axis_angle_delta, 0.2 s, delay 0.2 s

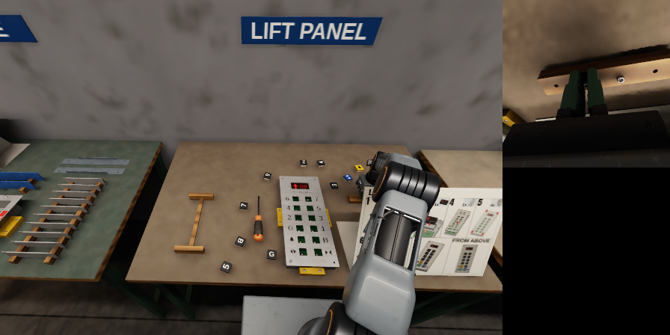R 583 -271 32, 0 0 -100, 1 -100 0, 8. Base. Camera 21 170 758, 70 3 -72, 4 -100 0

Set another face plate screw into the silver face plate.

position: -0.6 1.3 4.0; gripper: 0.0
base: 0.0 0.0 0.0
